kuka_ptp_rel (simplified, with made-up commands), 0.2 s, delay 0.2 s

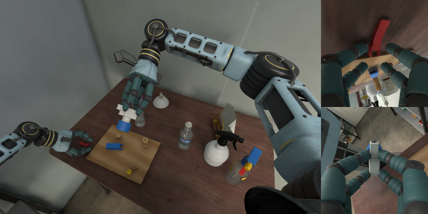R joints 86 38 -80 82 -38 95 -127, 417 -67 332, -58 59 -56, 77 18 -61, 6, tips 19 -11 130, 19 11 130, -19 13 130, -19 -13 130. L joints 65 34 -90 56 -59 56 -27, 566 139 29, 3 -61 -79, 85 -40 35, 26, tips 18 25 131, 19 -18 129, -19 -19 131, -19 19 131. Torso joints 707. Base. Head -23 47. Camera 128 -31 639, 63 -27 -73, -39 -92 0

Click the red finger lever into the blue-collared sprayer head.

R: GRIP(0.0)
R: SET_middle({middle_x 0.0, middle_y 0.0, middle_z -1.0})
R: SET_ring({ring_x 0.0, ring_y 0.0, ring_z -1.0})
L: GRIP(29.8)
L: SET_index({index_x 0.0, index_y -2.1, index_z 1.2})
